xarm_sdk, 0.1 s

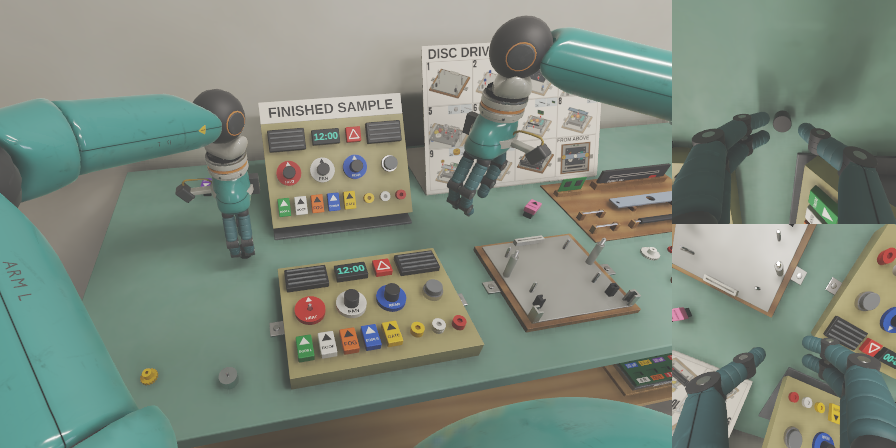R 521 -175 927, 0 0 -100, -50 86 0, 40, tips 0 -29 145, 12 28 146, -12 28 146. L 586 210 836, 1 0 -100, 100 0 1, 31, tips 0 25 145, 12 -24 146, -12 -23 146. Base. Camera 69 153 1319, 73 -16 -67, -20 -98 1
right.set_servo_cartesian([521.3, -175.1, 926.9, -179.8, -0.2, -149.8])
right.set_gripper_position(268)
right.move_thumb(0.0, -29.1, 145.4)
right.move_index(11.5, 27.9, 146.4)
right.move_middle(-11.5, 27.7, 146.5)
left.set_servo_cartesian([585.8, 210.3, 836.3, 179.7, 0.0, 89.8])
left.set_gripper_position(209)
left.move_thumb(0.0, 24.5, 145.3)
left.move_index(11.5, -23.7, 146.3)
left.move_middle(-11.5, -23.4, 146.3)
base.move(0.0, 0.0, 0.0)

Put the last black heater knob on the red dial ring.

right.set_servo_cartesian([521.1, -175.1, 927.0, -179.8, -0.2, -149.8])
right.move_thumb(0.0, -29.2, 145.2)
right.move_index(11.5, 28.1, 146.2)
right.move_middle(-11.5, 28.1, 146.2)
left.set_servo_cartesian([586.0, 210.3, 823.5, 179.6, 0.0, 89.8])
left.set_gripper_position(149)
left.move_thumb(0.0, 20.1, 145.3)
left.move_index(11.5, -19.8, 146.3)
left.move_middle(-11.5, -19.4, 146.3)
base.move(0.0, -0.1, 0.0)
